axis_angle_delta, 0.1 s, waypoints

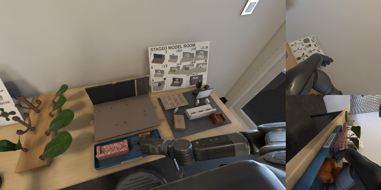R 278 -87 27, 70 2 -71, -2 100 1, 68, tips 14 5 124, 24 88 125, 6 88 125, -10 40 65, -21 39 58. L 248 484 378, 81 -57 13, -57 -82 -4, 96, tips 15 12 123, 21 -106 124, 4 -106 125, -13 -107 122, -28 -104 102. Base. Head -14 50. Camera 63 -18 664, 62 -16 -77, -25 -97 0

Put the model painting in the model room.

right position: 0.0 0.0 1.7; gripper: 6.9; thumb: 0.0 -0.1 0.0; index: 0.0 0.0 0.0; middle: 0.0 0.1 0.0; ring: 0.0 0.0 0.1; little: 0.0 0.0 0.0
left position: 0.0 0.1 0.0; rotation: 0.58 0.81 -0.02 0.1
base: 0.0 0.0 0.0
